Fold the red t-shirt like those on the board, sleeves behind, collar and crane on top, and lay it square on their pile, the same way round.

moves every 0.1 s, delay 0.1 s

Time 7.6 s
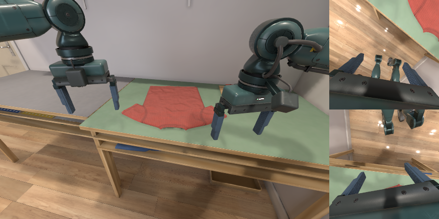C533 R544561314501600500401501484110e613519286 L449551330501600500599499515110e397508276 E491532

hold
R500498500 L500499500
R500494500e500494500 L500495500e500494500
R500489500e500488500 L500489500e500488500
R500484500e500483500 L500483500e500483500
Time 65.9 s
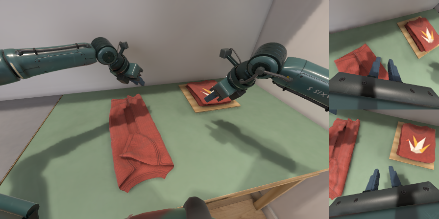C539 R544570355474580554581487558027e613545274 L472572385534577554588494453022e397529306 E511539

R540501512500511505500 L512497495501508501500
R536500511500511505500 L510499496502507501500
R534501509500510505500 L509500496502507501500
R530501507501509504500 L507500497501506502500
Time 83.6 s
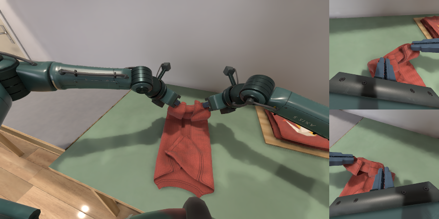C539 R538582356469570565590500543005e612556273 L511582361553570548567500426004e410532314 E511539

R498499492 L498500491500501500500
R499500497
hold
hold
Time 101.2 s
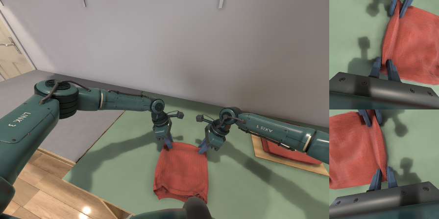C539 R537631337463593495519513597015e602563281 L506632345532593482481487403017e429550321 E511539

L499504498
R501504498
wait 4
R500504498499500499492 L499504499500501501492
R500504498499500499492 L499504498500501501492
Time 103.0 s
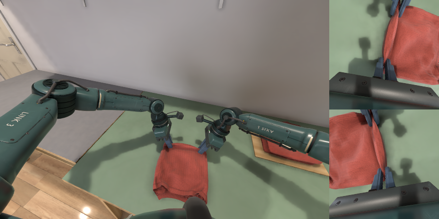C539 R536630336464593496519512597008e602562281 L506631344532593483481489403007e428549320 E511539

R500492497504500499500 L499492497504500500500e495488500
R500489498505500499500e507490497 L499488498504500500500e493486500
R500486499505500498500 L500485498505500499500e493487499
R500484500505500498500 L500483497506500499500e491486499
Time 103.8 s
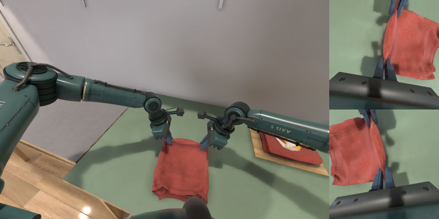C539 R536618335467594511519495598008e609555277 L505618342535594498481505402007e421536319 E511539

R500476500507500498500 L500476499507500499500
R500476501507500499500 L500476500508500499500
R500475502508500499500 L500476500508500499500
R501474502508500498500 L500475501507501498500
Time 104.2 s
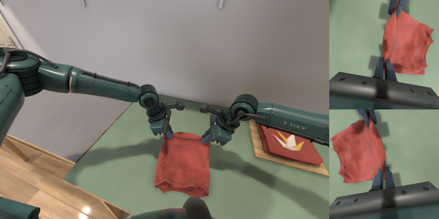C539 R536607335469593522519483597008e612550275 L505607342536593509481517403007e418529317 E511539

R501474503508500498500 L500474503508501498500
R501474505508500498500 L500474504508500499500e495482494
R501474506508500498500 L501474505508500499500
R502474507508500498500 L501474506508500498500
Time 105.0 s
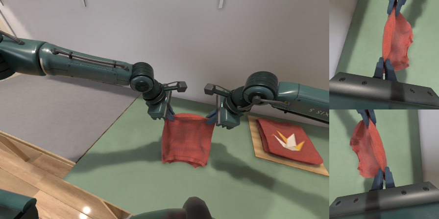C539 R538585341474586544518459590008e614541273 L506585348541586531482540410007e413518312 E511539

R503479516508500499500 L503479516508500498500
R504480517508500499500 L503480517508500498500
R505483518508500498500 L504483518508500499500
R504484520508500498500 L504484520507500499500
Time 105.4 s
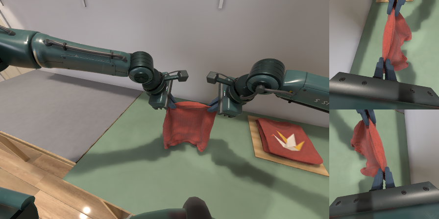C539 R539576348476581554516449584008e613538274 L508576355543581541483551416007e414515311 E511539

R505485522508500498500e498493502 L504486522507500498500
R505487522507500498500 L504487523508500498500
R505490523507500498500 L505489523507500499500
R505491524507500499500 L505491524506500499500
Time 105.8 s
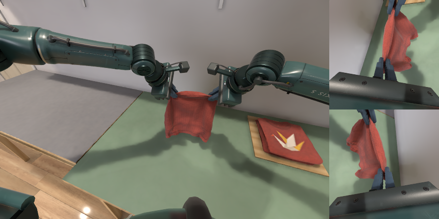C539 R541571358478575562515439578007e612536276 L510570365544575549484560422007e416515312 E511539

R506492524506500499500 L505493524506500499500e508501503
R505494524506500499500 L505494524506500499500e509500503
R505496523506500499500 L504495524506500498500e508501503
R506497522505501499500 L504497523506500498500
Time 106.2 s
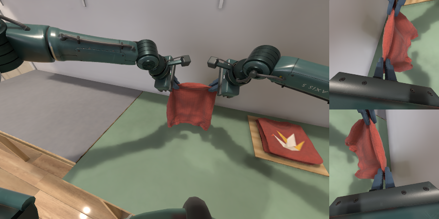C539 R543568369479569569514432572007e609537278 L512568375546570555485567427007e419515313 E511539

R505498521505501499500 L504498522505500499500
R504499519504500499500 L504499519504499499500
R503500511503500499500 L502499511
L500499504501500500500
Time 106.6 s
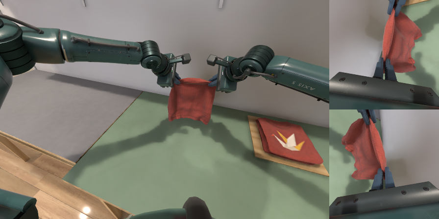C539 R545567376480566572513428569007e607538280 L513567383546566559486571431007e422517315 E511539

R500499500
R501499500500500500500
L500500500
hold
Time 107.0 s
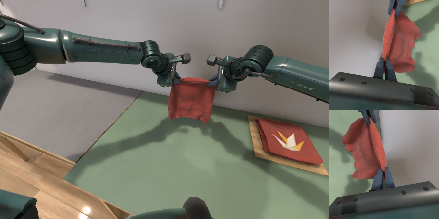C539 R545567376480566573513428569007e607538280 L513567383546566559486571431007e422517315 E511539

hold
R500500500
hold
hold
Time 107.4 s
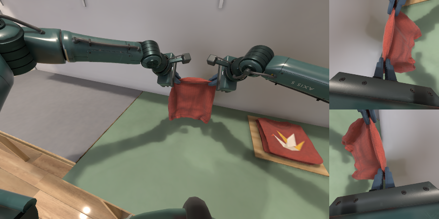C539 R545567376480566573513428569007e607538280 L513567383546566559486571431007e422517315 E511539

hold
hold
hold
hold
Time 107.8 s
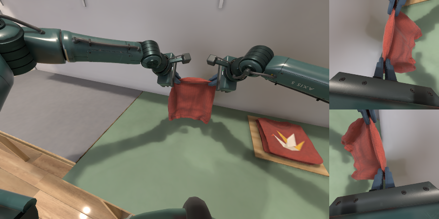C539 R545567376480566573513428569007e607538280 L513567383546566559486571431007e422517315 E511539

hold
R500498500 L500498500
R500493500e500491500 L500493500e500492500
R500484500e500482500 L500484500e500483500
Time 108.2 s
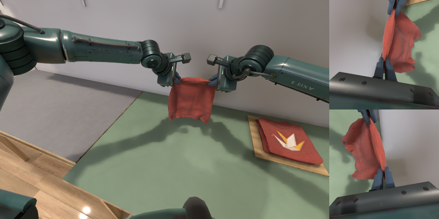C539 R545567376480566572513428569007e607537280 L513567383546566559486571431007e422517315 E511539

R500477499e500477500 L500477500e500477500
R500474499e500476500 L499474499e500476499
R501474500e500477500 L499475500e499478499
R501478500e500479500 L500478500e500480500
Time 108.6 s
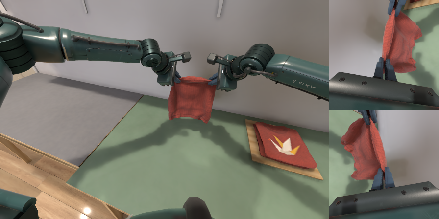C539 R545565376480566573513428569007e607536280 L513565383546566559486571431007e422516315 E511539

R500481500e500481500 L500481500e500480500
R500488500e500484500 L500488500e500483501
hold
hold
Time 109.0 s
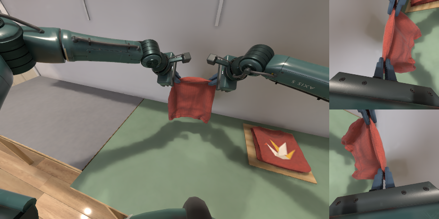C539 R545567376480566573513428568007e607537281 L513567383546566559486571431007e423517315 E511539

hold
hold
hold
hold
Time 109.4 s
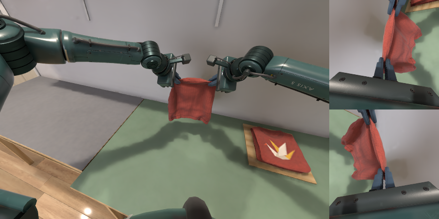C539 R545567376480566573513428569007e607537280 L513567383546566559486571431007e423517315 E511539

hold
hold
Re499514502
Re498525502 Le500501500
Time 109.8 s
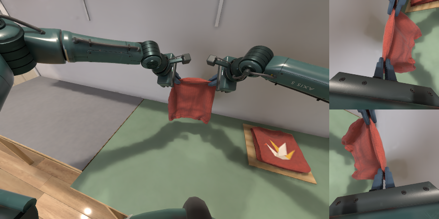C539 R545567376480566573513428569007e607540281 L513567383546566559486571431007e423517315 E511539

R501501500e496528503
Re494529503
Re492529503
Re491526503
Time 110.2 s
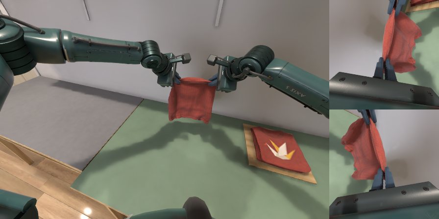C539 R545567376479566572513428569007e604552282 L513567383546566559486571431007e422517315 E511539

R501501500e489527503
Re487527503
Re484527503
Re483525503
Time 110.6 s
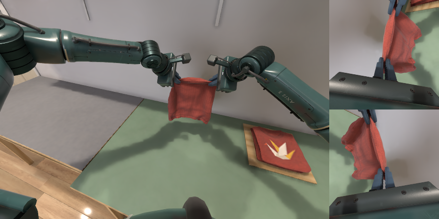C539 R545567376479566573513428568007e599564283 L513567383546566559486571431007e422517315 E511539

R500501500500501499500e487517502
hold
hold
hold
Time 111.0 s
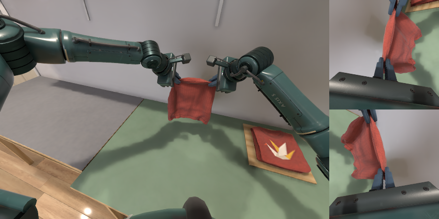C539 R545567376480566573513428568007e595568283 L513567383546566559486571431007e422517315 E511539

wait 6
B500498499
B500494496
L500499500 B500488493
B499483491
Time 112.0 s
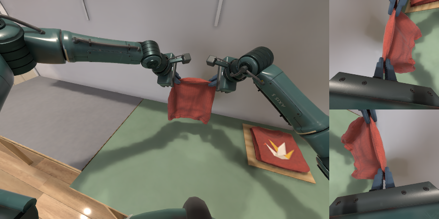C539 R545567376480566573513428568007e597568283 L513567383547566559486571431007e424517315 E511539

B499479488
B499476486
B499472484
B499469482
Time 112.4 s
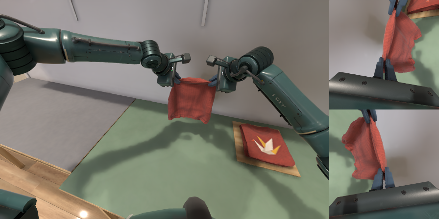C539 R545567376480566573513428568007e598568282 L513567383547566559486571431007e425517315 E511539

B499466480
B499464480
B499464479
B499464479
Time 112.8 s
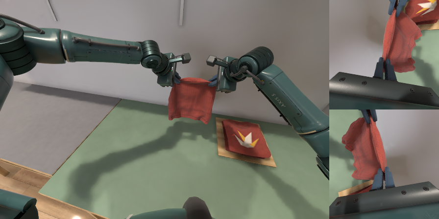C539 R545567376480566573513428568007e598568282 L513567383546566559486571431007e425517315 E511539

B498464479
B498464480
B499466480
B499469482
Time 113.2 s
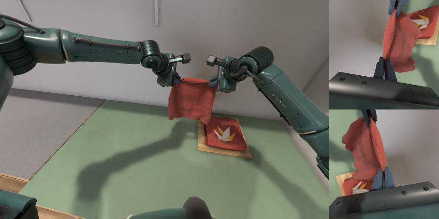C539 R545567376480566573513428568007e598568282 L513567383546566559486571431007e425517315 E511539

B499472484
B499475486
B500479488
B500483490
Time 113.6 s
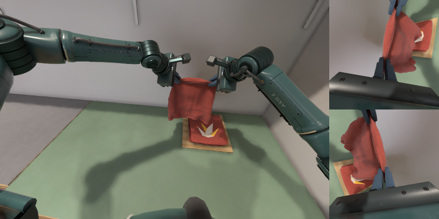C539 R545567376480566573513428568007e596568283 L513567383546566559486571431007e424517315 E511539

B500487492
R500500500500500500500 B500492495
hold
hold
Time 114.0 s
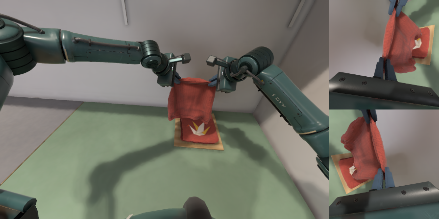C539 R545567376480566573513428568007e595568283 L513567383546566559486571431007e422517315 E511539

hold
L500500500
hold
hold
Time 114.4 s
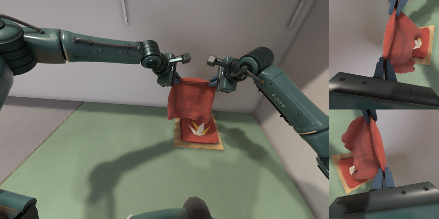C539 R545567376480566573513428569007e595568283 L513567383546566559486571431007e422517315 E511539

hold
hold
hold
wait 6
R503500504501500500500 L503500504501500500500
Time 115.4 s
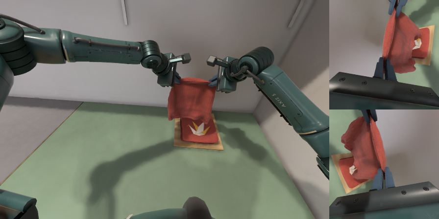C539 R545567376480566573513428569007e595568283 L513567383546566559486571431007e422517315 E511539

R507500509503500499500 L506500508503499500500
R510501513504500499500 L509501511504499500500
R511501514504499500500 L509502512503499499500
R511501515504499500500 L509501513504499499500
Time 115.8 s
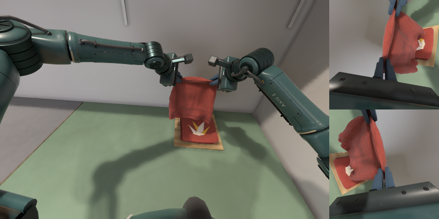C539 R548567381480563575512425566007e596568283 L516567387546564562487574434007e427518317 E511539

R511502516504500499500 L510501514505499500500
R512502517505500499500 L511502515505499500500
R512502517505499499500 L511502516505499499500
R512503518505499499500 L510503516505498499500
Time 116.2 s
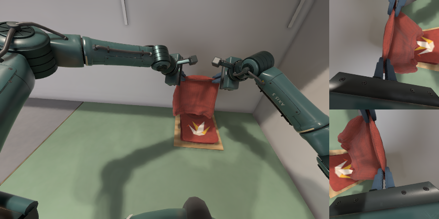C539 R553568388480558579511421561007e595568283 L521568393546559566488578439007e433521319 E511539

R512503518506499499500 L510503517506498499500e516506503
R512504518506499499500 L510504517506499499500
R512505518506500499500 L509504516506499499500
R510504518506500499500 L508505516506498499500
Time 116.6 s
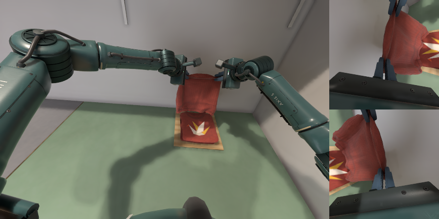C539 R558570396479552583508417555007e594568284 L525570400545553572491583445007e440525320 E511539

R509505517506499499500 L508505517506498499500
R509506516506499499500 L508505516506498499500
R509507516506500499500 L506506515506498499500
R507507515505500499500 L505507515506498499500
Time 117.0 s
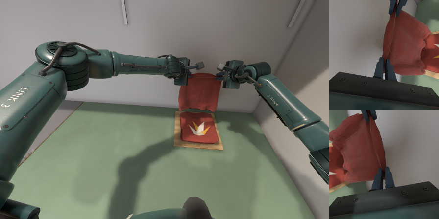C539 R561572404478545587507412547007e591568286 L529572407544546577493587452007e446531321 E511539

R506507514505499499500 L505507515506499499500
R506507513505499499500 L504506514506499499500
R505507512505499499500 L503506513505498499500
R504506512505499499500 L502506512505498499500
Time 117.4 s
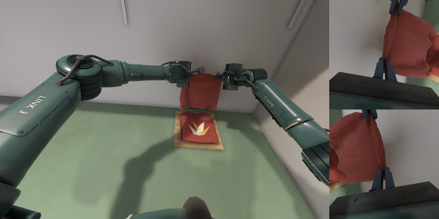C539 R564575410477539589505409541007e588568288 L532575413543539582495591459006e452538322 E511539

R503506511505500499500 L502506511505499500500
R502506510505500500500 L501506510504499500500
R503506508504500500500 L501506509504498499500
R502506507503500499500 L501505508504498499500
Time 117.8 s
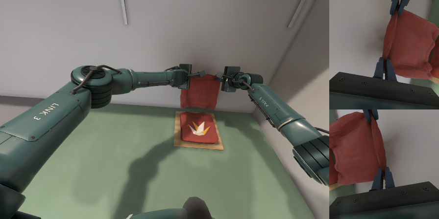C539 R565578415477533592504406534007e584567289 L533578418542533585496594465006e456543321 E511539

R501505506503500499500 L500505506503499500500
L499502504
L500501501501500500500
R501500500
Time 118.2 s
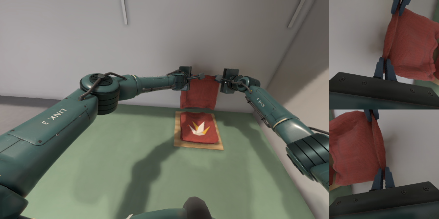C539 R565580417477530593503405531007e582567290 L533580420541530586497595468006e458546320 E511539

R501500500500500500500
hold
hold
hold
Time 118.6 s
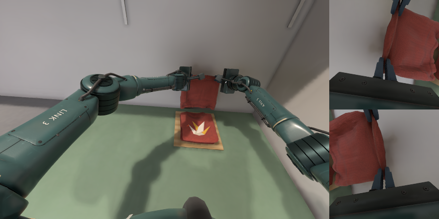C539 R565580417477530593503405531007e582567290 L533580420541530586497595468006e458546321 E511539

hold
hold
hold
hold
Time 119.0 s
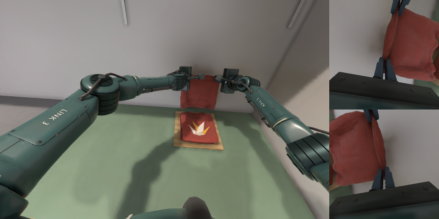C539 R565580417477530593503405531007e582567290 L533580420541530586497595468006e458546321 E511539

hold
hold
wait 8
R500505500 L498504499
R499510499 L497508499
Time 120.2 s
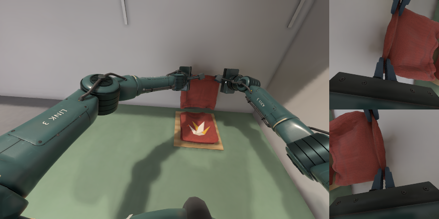C539 R565580417477530593503405531007e582567290 L533580420541530586497595469006e458547321 E511539

R498515498499500500500 L496514499500499499500
R498517497 L496517498499499500500e500506500
R498518496498500500500 L497517496498500500500
R498517495498500500500 L497515495498500500500
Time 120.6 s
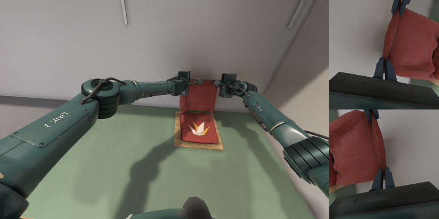C539 R564588415476532592503406533007e581570289 L531587419541531586497594467006e457549320 E511539

R499516492498500500500 L497516492498500500500
R500516489 L497515489498500500500
R500514486498500500500 L498514486498500500500
R499515483 L498515484
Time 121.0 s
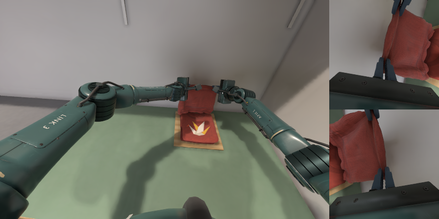C539 R563594411476534591503407536007e585575286 L531594414541534585497593464006e453552321 E511539

R499516481498500500500e510519484 L498516482498500500500
R499518480498500500500 L497517480
R499518479498500500500 L497518479498499501500
R499519479 L497519479
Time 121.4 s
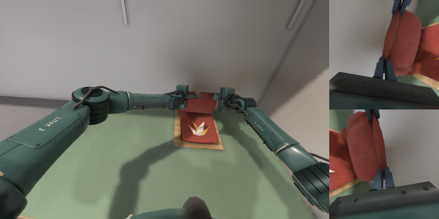C539 R562602403476537590503408539007e589583279 L530602406540537584497592461006e448556321 E511539

R500512486499501500500 L499511487499500500500
hold
L499500500
hold
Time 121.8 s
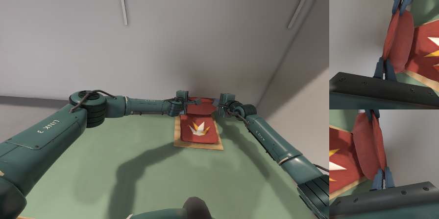C539 R562605399476538590504408540007e590586275 L530605402541538583497592460006e446558320 E511539

hold
R500500500500500500500
hold
hold
R501499500
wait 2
R500506494 L499506493
